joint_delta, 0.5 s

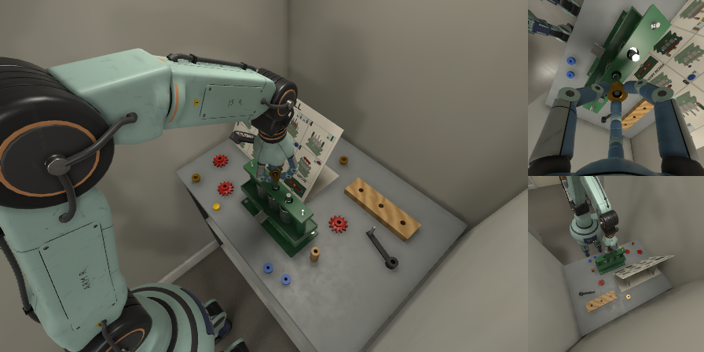R joints -9 12 106 1 56 4, 438 75 1098, 0 2 -100, 100 9 1, 25, tips 0 -19 146, 19 11 146, -18 11 146. Torso joints 311. Base. Camera 193 -245 1659, 32 48 -82, 77 -63 -7

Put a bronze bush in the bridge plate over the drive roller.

R500509511500480499485t500517491i477487487m521487488 B500500500
